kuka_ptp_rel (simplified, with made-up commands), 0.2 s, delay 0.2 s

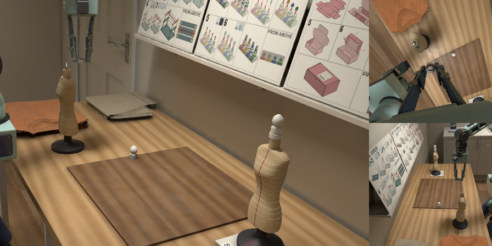R joints -11 -2 15 115 0 67 -53, 354 155 344, 0 0 -100, 98 -20 0, 28. Torso joints 395. Base. Camera -115 -1189 634, 51 79 -33, 85 -52 7

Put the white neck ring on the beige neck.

PTP_REL {A1 -2.28, A2 2.17, A3 2.14, A4 -1.03, A5 -0.95, A6 -1.06, A7 3.29}
GRIP(21.9)
